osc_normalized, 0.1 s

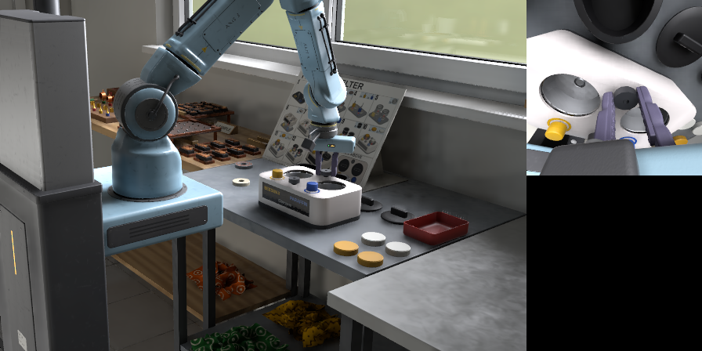R 501 -72 95, 1 1 -100, 61 -79 0, 25. Base. Camera -598 -1191 556, 61 74 -29, 78 -63 2

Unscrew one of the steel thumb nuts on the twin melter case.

[-0.006, -0.017, 0.000, 0.001, 0.000, 0.348, 0.56, 0.000, 0.000, 0.000]
